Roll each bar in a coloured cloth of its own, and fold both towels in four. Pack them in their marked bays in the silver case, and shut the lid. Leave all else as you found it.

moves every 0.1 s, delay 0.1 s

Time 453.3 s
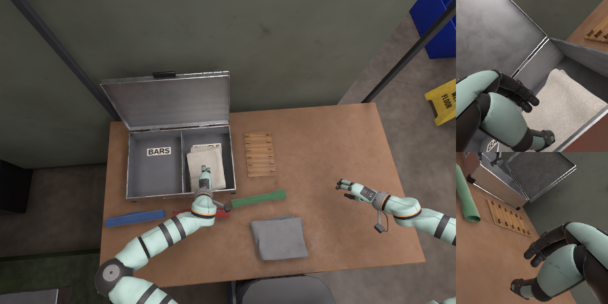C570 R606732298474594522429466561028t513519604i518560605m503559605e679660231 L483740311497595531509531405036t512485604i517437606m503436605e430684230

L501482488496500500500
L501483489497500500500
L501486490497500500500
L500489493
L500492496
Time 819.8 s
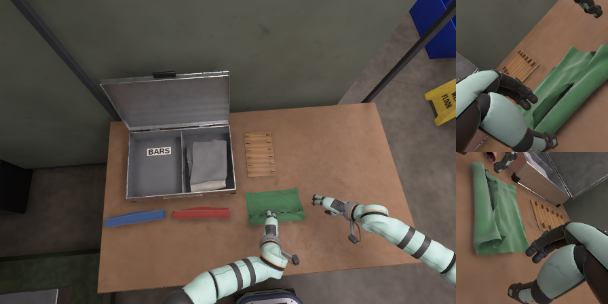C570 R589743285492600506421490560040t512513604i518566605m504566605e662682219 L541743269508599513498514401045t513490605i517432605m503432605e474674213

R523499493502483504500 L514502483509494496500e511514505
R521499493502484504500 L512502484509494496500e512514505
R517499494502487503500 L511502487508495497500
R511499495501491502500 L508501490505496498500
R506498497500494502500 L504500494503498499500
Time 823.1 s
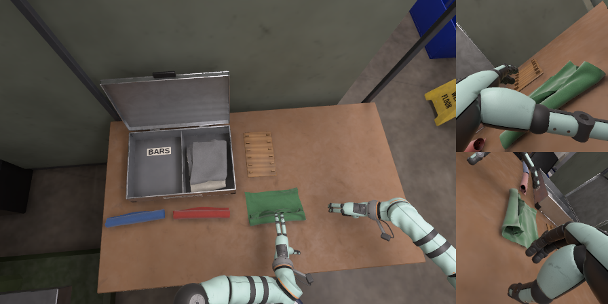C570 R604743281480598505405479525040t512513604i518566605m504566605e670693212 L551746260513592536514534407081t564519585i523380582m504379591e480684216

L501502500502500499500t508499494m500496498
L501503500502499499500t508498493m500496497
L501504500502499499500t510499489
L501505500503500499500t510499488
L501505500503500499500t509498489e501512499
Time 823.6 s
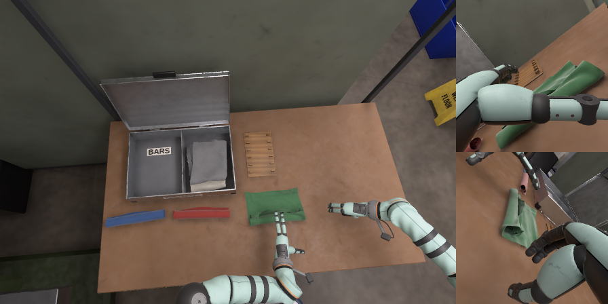C570 R604743281480598505405479525040t512513604i518566605m504566605e670693212 L552748260514591538516536408081t579516574i523380581m504371586e481686216

L501504501502500499500t509497488m500500499e500515498
R498499499 L501504501502500499500t508497487e499516498
L501505500503499499500t508497486m500499498e500516498
R499498499 L501504500503499499500t506498486m500497496e501515497
L501504500503500499500t505497488e500514497
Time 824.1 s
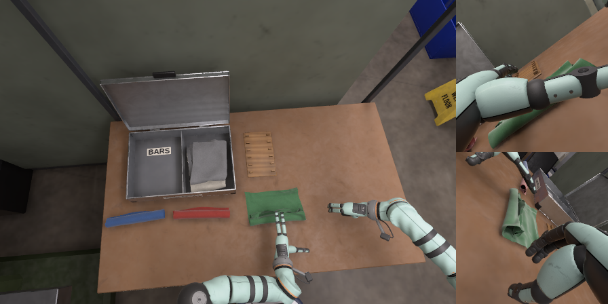C570 R603743281480598505405479525040t512513604i518566605m504566605e670693213 L553751261515589543517540410081t593509557i523380581m504373588e481694215

L501504500503500499500t505496488e500514497
L501504501t504496491
L500503501502499500500t503495491
L500502499t503496487
L500500499501500499500t503497487e499508497
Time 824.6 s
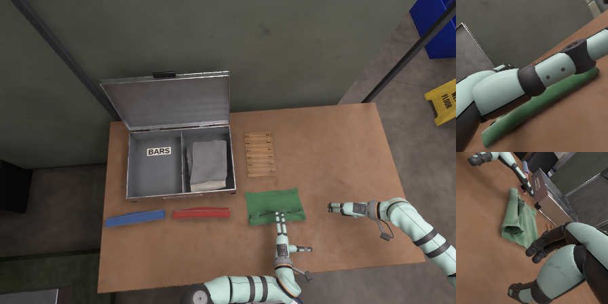C570 R603743281480598505405479525040t512513604i518566605m504566605e670693213 L554754262515587546518544412081t600500541i523380581m504371586e482700214

Lt502497491e498507497
hold
L499499499
hold
hold
L499500499
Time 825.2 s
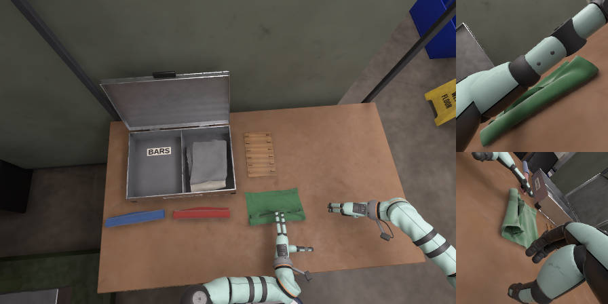C570 R603743281480598505405479525040t512513604i518566605m504566605e670693213 L554755263516587547518544412081t603495530i523380581m504371586e481703213

L499502499
L499506499
L499510498
L500513498
L500514499
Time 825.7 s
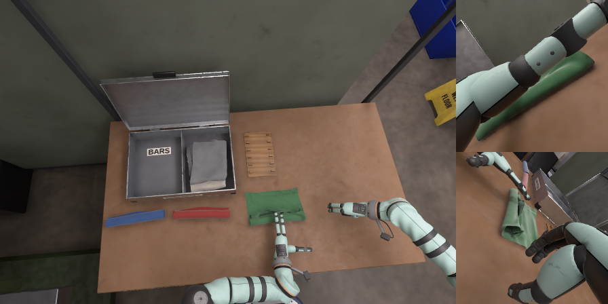C570 R603743281480598505405479525040t512513604i518566605m504566605e670693213 L554759262516587547518544412081t603495529i523380581m504371586e481705212

L499514499e501514495
L499512499e500515494
L499509498
L499506499
L499505501
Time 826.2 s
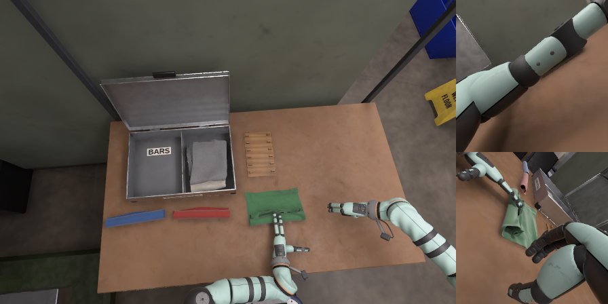C570 R603743281480598505405479525040t512513604i518566605m504566605e670693213 L554766262516587547518544412081t603496529i523380581m504370585e482711210

L499504504t500501499m499497496
L498503507m498496493
L498502510m497496493
L498501511
L499500510m497498496
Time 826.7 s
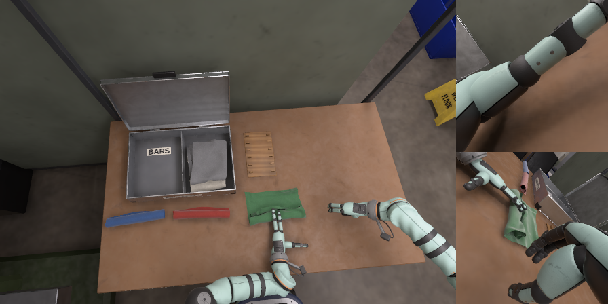C570 R603743281480598505405479525040t512513604i518566605m504566605e670693213 L553768267516587548518545412081t603495529i523379580m504365578e483712210

L498500510m498499498
L498500510m499501502e505494504
L498500511m501503505
L498500511m502505508
L499500509m503507509
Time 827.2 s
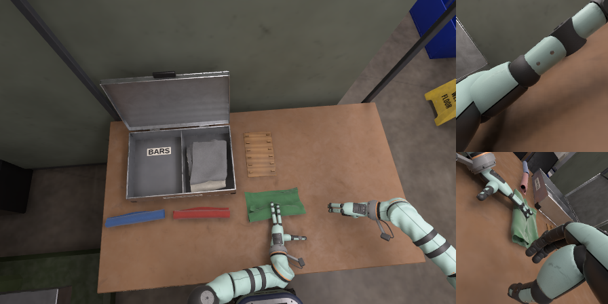C570 R603743281480598505405479525040t512513604i518566605m504566605e670693213 L553768273516587548518545413081t603495529i523380581m503365577e485709212

L499501507m502508510
L499501505m500508509
L499500503m499510510
Lm497511510
Lm496509509
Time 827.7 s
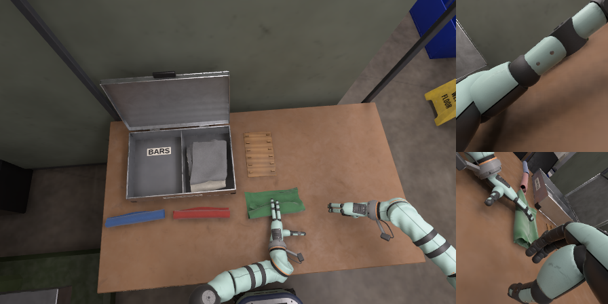C570 R603743281480598505405479525040t512513604i518566605m504566605e670693213 L552768276515587548518545413081t603495529i523380581m505374588e486709212

L500501499m496503504
Lm496502503
Lm498499500
Lm500497497
L499502500m503496495
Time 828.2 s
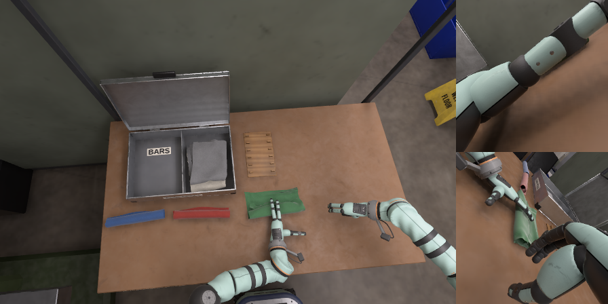C570 R603743281480598505405479525040t512513604i518566605m504566605e670693213 L552768276515586548518545413081t603496529i523380581m501372587e486709212

L499502501m504497496
L499501504m505499498
L499500506499499499500m503503503
L499500508m500507507
L498499510500499500500m497507508e507497503
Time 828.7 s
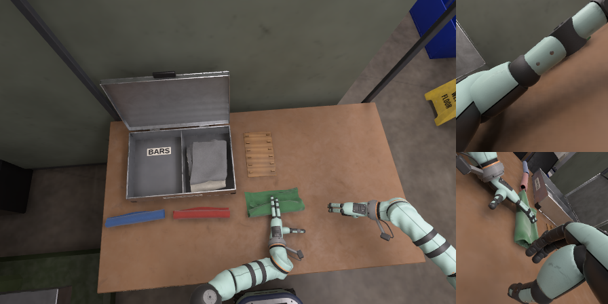C570 R603743281480598505405479525040t512513604i518566605m504566605e670693213 L552769279515587547519544412081t603496529i523380581m507369582e487709213

L498499511m494507508e507496503
L498499511m492505506e506497502
L498500511m492506506e506498502
L498500511m495503503
L497500511m500498499
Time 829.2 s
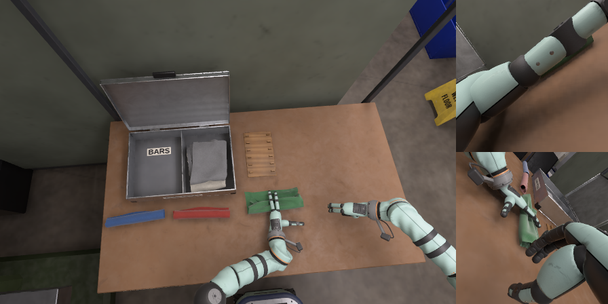C570 R603743281480598505405479525040t512513604i518566605m504566605e670693213 L552768286514587548519545413081t603496528i523380581m498377591e490707214

L497500511m507493494
L498500511m512490487
L498500511m514494491
L498499509m512496492
L498499507m499497495
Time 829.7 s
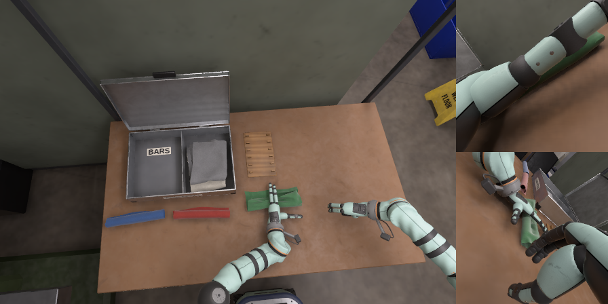C570 R603743281480598505405479525040t512513604i518566605m504566605e670693213 L551769292515587547519544412081t603496528i523380581m511370584e493706215

L499500506m493498498
L499500503m491499500
hold
L499501500m497501501
Lm499502502
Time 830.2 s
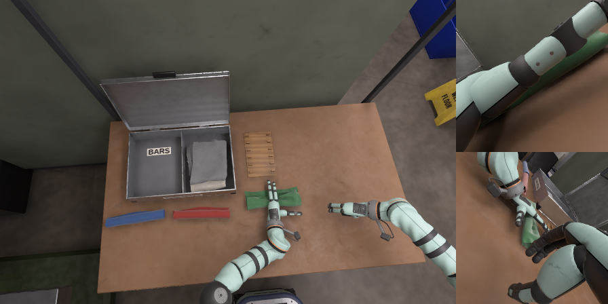C570 R603743281480598505405479525040t512513604i518566605m504566605e670693213 L550768294514587547519544413081t603496528i523380581m504369583e494706215

Lm500502502
hold
L499499499
L499497499
L499492499e500494502
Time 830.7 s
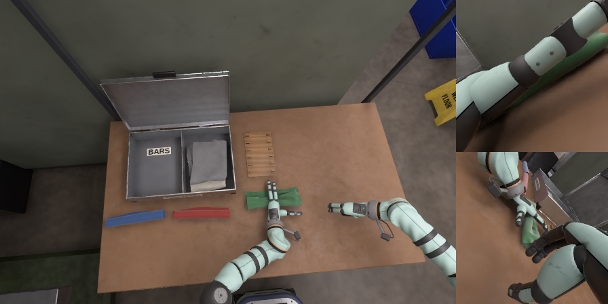C570 R603743281480598505405479525040t512513604i518566605m504566605e670693213 L550768294514587547519544412081t603496528i523380581m504371585e494706215

L500488497e498491502
L500489489e493494501
L501491480e489498499
L502495474500501500500e488501497
L501497471e489503496
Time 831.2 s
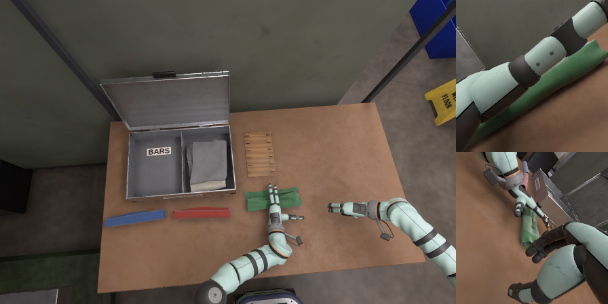C570 R603743281480598505405479525040t512513604i518566605m504566605e670693213 L551764289515587547519544413081t603496528i523380581m504371585e490703215

L501498471e490504496
L502499473500501500500e492505497
L501502483e496505498
L500506495e502505499
L499506504
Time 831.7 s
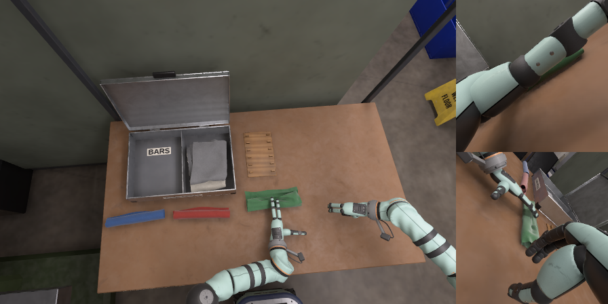C570 R603743281480598505405479525040t512513604i518566605m504566605e670693213 L552765277516587547518545412081t603496528i523380581m504371585e485705213

L498503509
L498501512
L498500513
L498500513
L498500513
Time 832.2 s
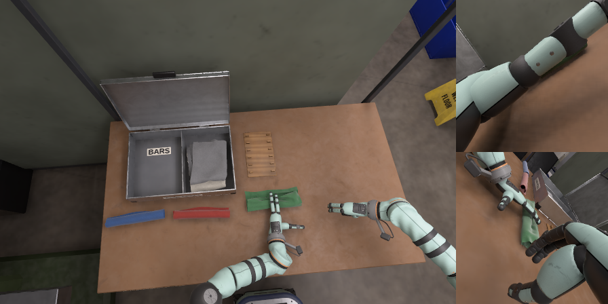C570 R603743281480598505405479525040t512513604i518566605m504566605e670693213 L551767283515587547518544412081t603496528i523380581m504371585e487706214

L498500513e509497503
L498499513e510496503
L498499513
L498499513
L498499511
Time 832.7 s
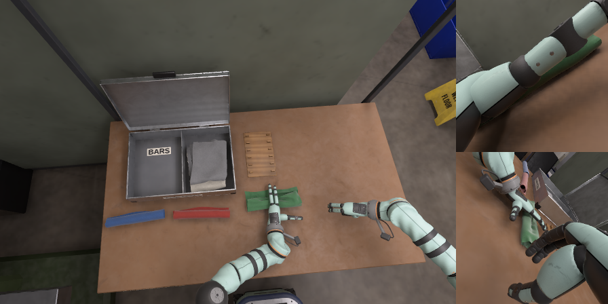C570 R603743281480598505405479525040t512513604i518566605m504566605e670693213 L551768291515587547518544412081t603496528i523380581m504371585e492705215

L498499509
L498499506
L499499503
L499499501
hold
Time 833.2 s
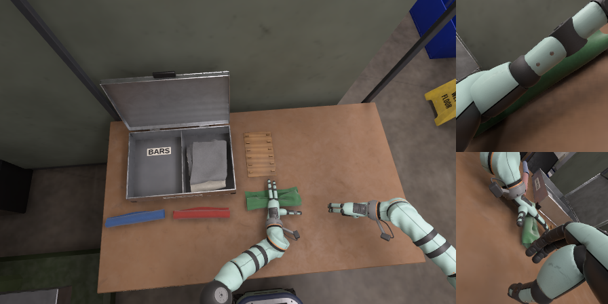C570 R603743281480598505405479525040t512513604i518566605m504566605e670693213 L550768295515587547518544412081t603496528i523380581m504371585e494705215

hold
hold
hold
L499498499
L499496499
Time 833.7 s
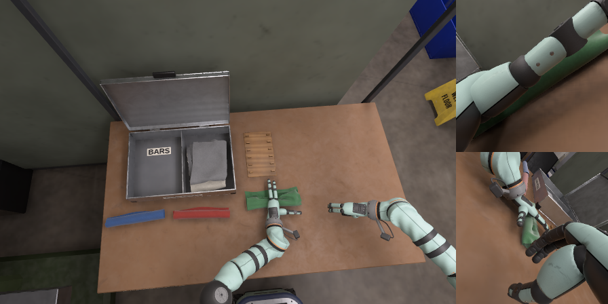C570 R603743281480598505405479525040t512513604i518566605m504566605e670693213 L550768295515587547518544412081t603496528i523380581m504371585e494705215

L500492497
L500490493
L500492485e493495500
L502495476e491498499
L502496473e489502498
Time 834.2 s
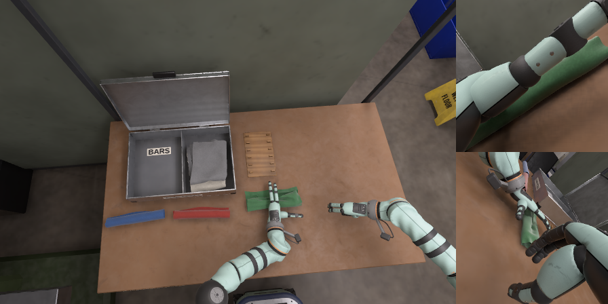C570 R603743281480598505405479525040t512513604i518566605m504566605e670693213 L551765291516587547518545412081t603496528i523380581m504371585e492703215

L502498472e490504497
L501498473e492503497
L502499475
L501503483
L500505493
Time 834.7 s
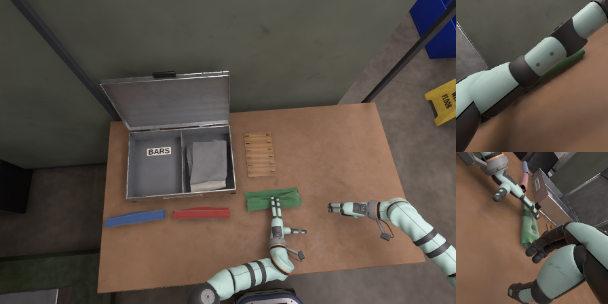C570 R603743281480598505405479525040t512513604i518566605m504566605e670693213 L552764277516587547518545412081t603496528i523380581m504371585e486705214

L500506499
L499506502
L498504505
L498502508
L498502510
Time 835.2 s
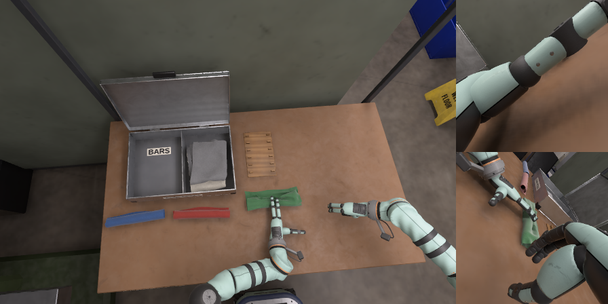C570 R603743281480598505405479525040t512513604i518566605m504566605e670693213 L552767278515587548518545413081t603496528i523379580m505369582e487707213

L498501510
L498501509m498503504e506497503
L498501507e506497503
L499501504
L499501503m498505506
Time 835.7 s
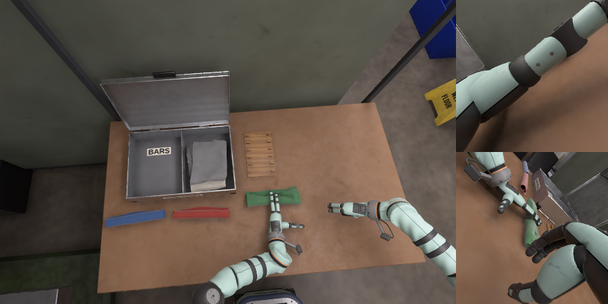C570 R603743281480598505405479525040t512513604i518566605m504566605e670693213 L552768284515586548518545413081t603496528i523380581m505368582e489706214

Lm497508509
Lm496511512
Lm495511512
Lm495511511
hold
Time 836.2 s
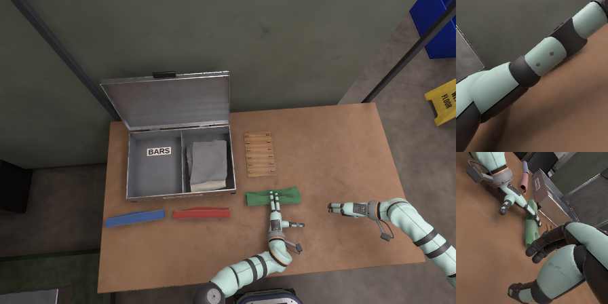C570 R603743281480598505405479525040t512513604i518566605m504566605e670693213 L552767284515586548517546413081t603496528i523380581m503372586e489706214

L499503499m496509508
Lm497506506
Lm498503503
Lm499500501
Lm500499500
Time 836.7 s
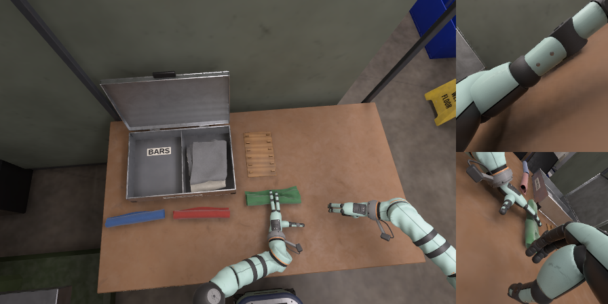C570 R603743281480598505405479525040t512513604i518566605m504566605e670693213 L552767284515586548517546413081t603496528i523380581m503372587e489706214

Lm501500500
L499502500
L499503502m501500500
L499503505498499499500m499498497
L499503508m497496494
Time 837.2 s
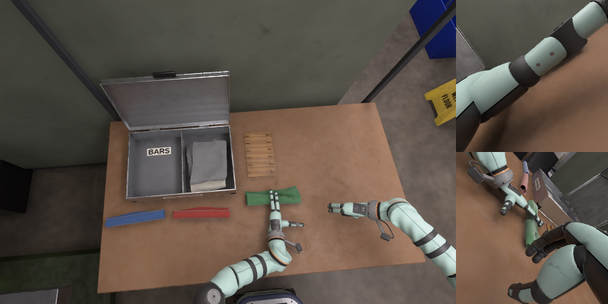C570 R603743281480598505405479525040t512513604i518566605m504566605e670693213 L551768285515586548518546413081t603496528i523380581m506367581e489706214

L499502510m495497496
L498502511m494499498
L497501511m498504506
L497501511m500506509
L498502511
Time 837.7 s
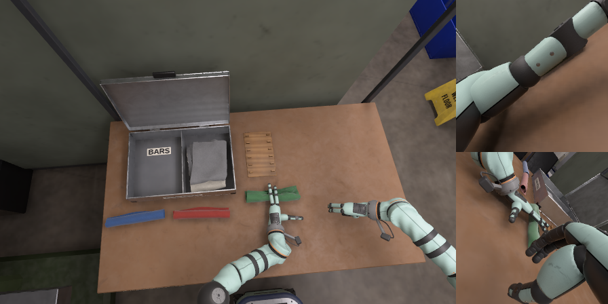C570 R604743281480598505405479525040t512513604i518566605m504566605e670693213 L551768291514587548518545413081t603496528i523380581m503364576e492706215

L498503510m500504506e510499501
L498503509e509499501
L498503508e507501501
L498503505m499503504
L498503502
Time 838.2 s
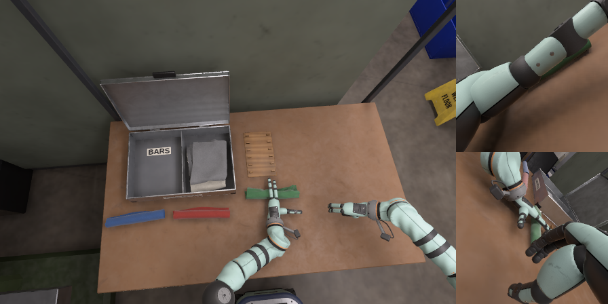C570 R604743281480598505405479525040t512513604i518566605m504566605e670693213 L551768296514587548518545413081t603496528i523380581m505367581e496705216

hold
Lm499503504
hold
hold
L499501499m499503503
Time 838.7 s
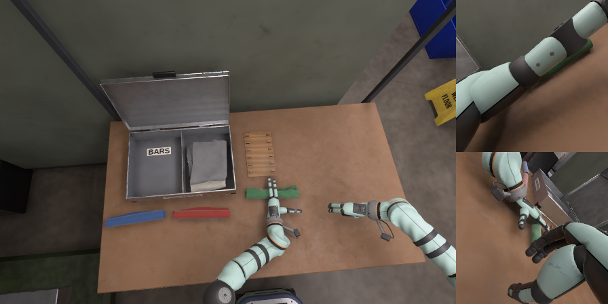C570 R603743281480598505405479525040t512513604i518566605m504566605e670693213 L550768297514587548518545413081t603496528i523380581m505368582e496705216

L499500500m499502503
L499497500m499502502
L499493498
L499490492500500499500
L500489486
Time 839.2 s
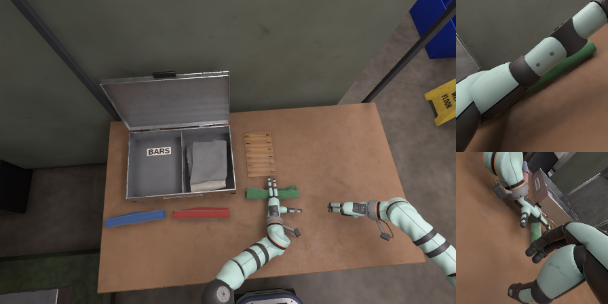C570 R603743281480598505405479525040t512513604i518566605m504566605e670693213 L550766297515587547519544412081t603496528i523380581m504371585e495704216

L500490482500501500500
L500492480500502500500e490495499
L500494482e492495499
L500495484e494498499
L500496489
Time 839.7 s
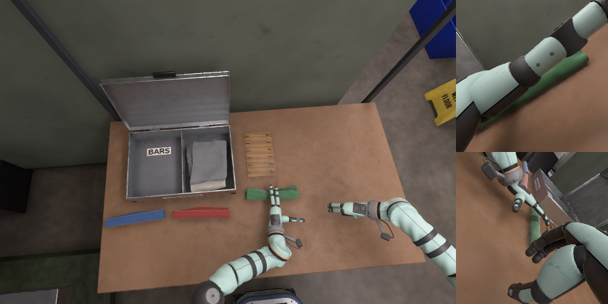C570 R603743281480598505405479525040t512513604i518566605m504566605e670693212 L551762287516587547517545412081t603496528i523380581m504371585e489701215

L500497493500501500500
hold
hold
L499498499
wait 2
L499501498
L500504497
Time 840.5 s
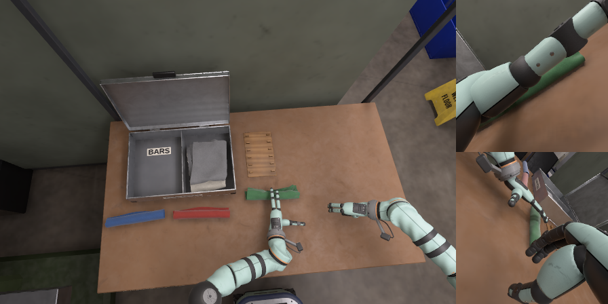C570 R603743281480598505405479525040t512513604i518566605m504566605e670693213 L551762285516587547516544412081t603496528i523380581m504371585e487701215

L500507496500499500500
L500509496
L500509498
L499507501
L498504505
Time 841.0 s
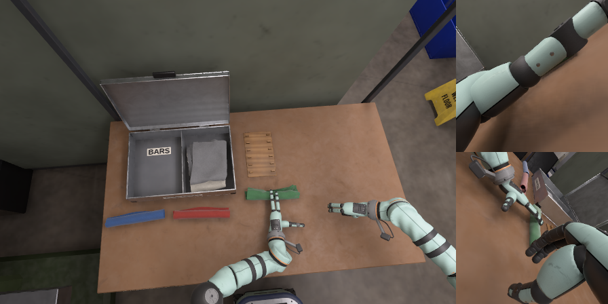C570 R603743281480598505405479525040t512513604i518566605m504566605e670693213 L552766284516587547517545412081t603496528i523379581m504370584e488705214

L498503509
L498502511e508498503
L499501511499500499500e508497503
L498501511i499501502e508499502
L498501510
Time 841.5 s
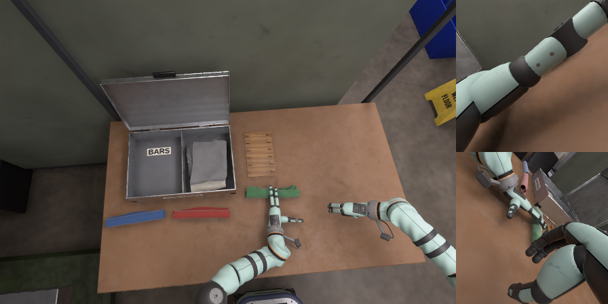C570 R603743281480598505405479525040t512513604i518566605m504566605e670693213 L551767289516586548517545412081t603496528i523379580m505368581e491705215

L498501509
L498501507
L498501505
L498500503
hold
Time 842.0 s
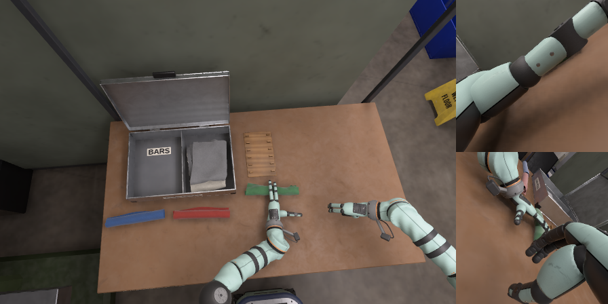C570 R603743281480598505405479525040t512513604i518566605m504566605e670693213 L551768294516586548517545412081t603496528i523378580m505369582e494705215

hold
hold
L499499499
L499497499
L499494499
L499489499
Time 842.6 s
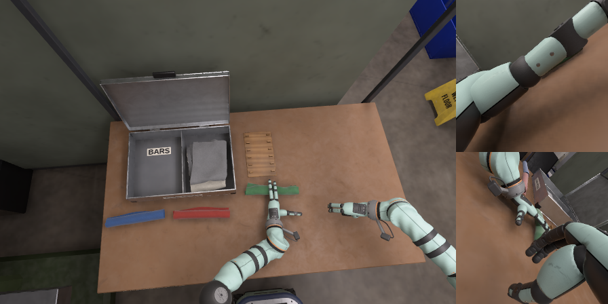C570 R603743281480598505405479525040t512513604i518566605m504566605e670693213 L551767295516587547517545412081t603496528i523379581m505370584e494704215

L499484499498500500500
L499480498496501502500e498482505
L498477499494502504500e499475506
L498475499492502505500e499473505
L498477498492503504500e500475504
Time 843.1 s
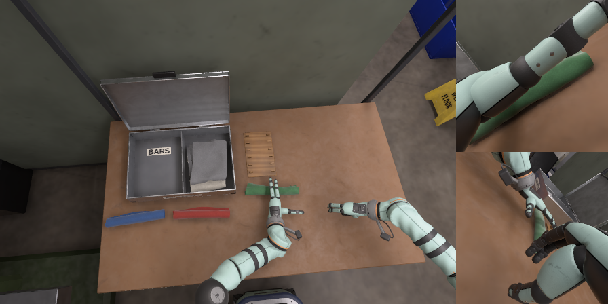C570 R603743281480598505405479525040t512513604i518566605m504566605e670693213 L550761294515589543515541410081t603496528i522379581m504371585e492696217

L498480499494502503500
L499485499496501502500
L499491499497501502500
L499495499
hold
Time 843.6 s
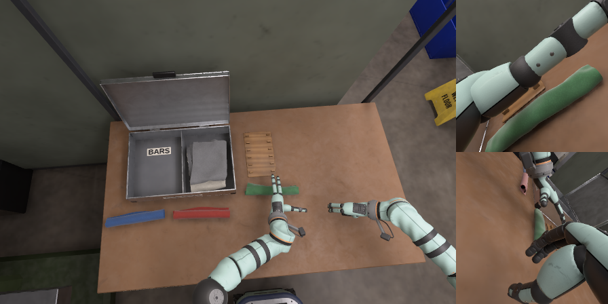C570 R603743281480598505405479525040t512513604i518566605m504566605e670693213 L550751294510594532509531405081t603496528i522379581m504371585e491686218

hold
L498497499499500500500t491510527i496529521m500540520
L498495500497500501500t473514551i495548524m500551520
L498491502494501502500t449511564i496545520
L498488503492502503500t428498553i498528507
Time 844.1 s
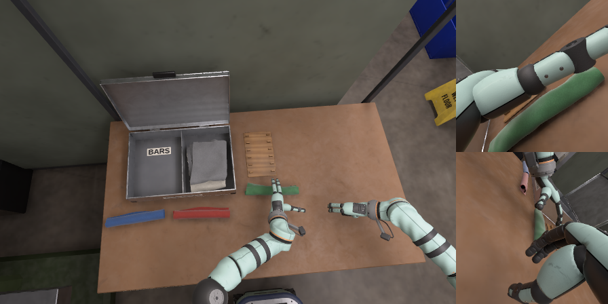C570 R603743281480598505405479525040t512513604i518566605m504566605e670693213 L549750294509595530509529405081t596505551i519402599m504401603e492685219

L497485504490502504500t432489530i500509501m500510500
L497483504488502505500i500504500m500505500
L497484504489502505500t479491502m500505500
L498486503491502503500t493491500i500501500m500505500
L498490501494501502500t498499501i500503500m500502500
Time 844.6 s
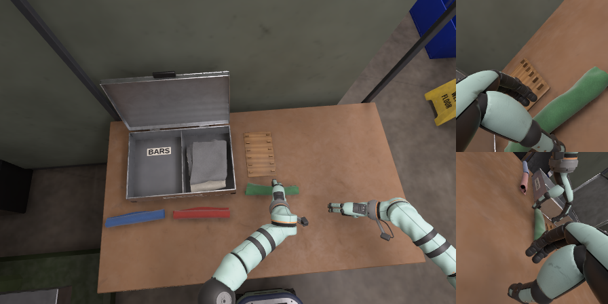C570 R603743281480598505405479525040t512513604i518566605m504566605e670693213 L548743297502599510503510401060t515499604i518429605m504425605e496678219

L498493500496501502500t500488500i500510499m500506499
Lt500498500i500499500m500501500
Lt500499499i500497500
Lt500501499
hold
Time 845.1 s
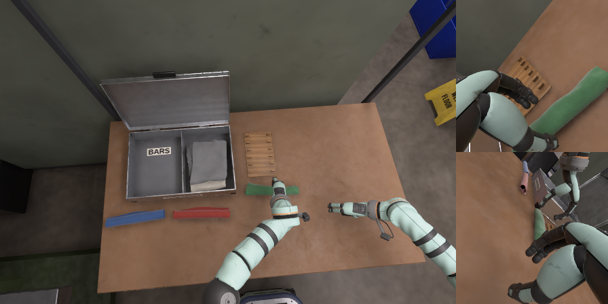C570 R603743281480598505405479525040t512513604i518566605m504566605e670693213 L548741297500600503502503400049t513492605i518432605m504430605e498677220

Lt500499500
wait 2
R502497497500502500500
R505495496501504500500
R510493493501507501500e512492491
R515491491501510502500
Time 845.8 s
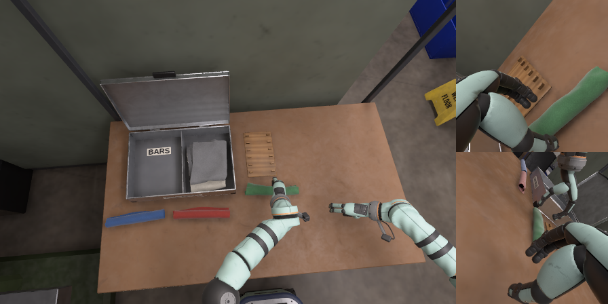C570 R605742281480598506406479528040t512513604i518566605m504566605e672692211 L548741297500600503502503400050t513492604i518430605m504429605e498677220

R520489489501513503500
R524488488502515503500
R524487488502515503500
R524487487501515503500
R524488487501516503500
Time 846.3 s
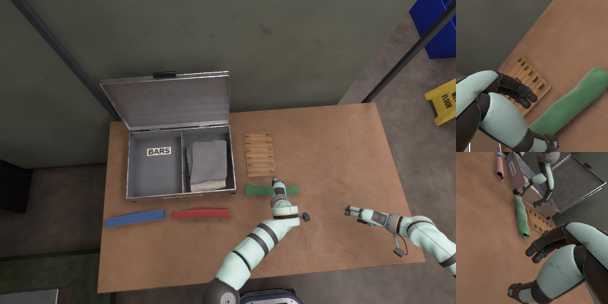C570 R616737276478596515417473549040t512513604i518566605m504566605e684684199 L548741297500600504502504400050t513492604i518430605m504429605e498677220

R524490487502516503500
R525491486503516502500
R525493484503515502500
R521494485503513502500
R518496487502512501500
